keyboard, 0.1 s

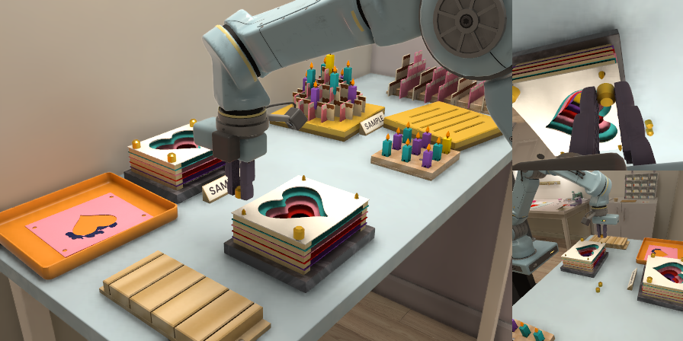R -23 351 689, 0 100 0, -75 0 66, 14. Base. Camera 1264, -1 42 91, 100 2 0

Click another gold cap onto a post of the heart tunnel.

> f2 w1 x14
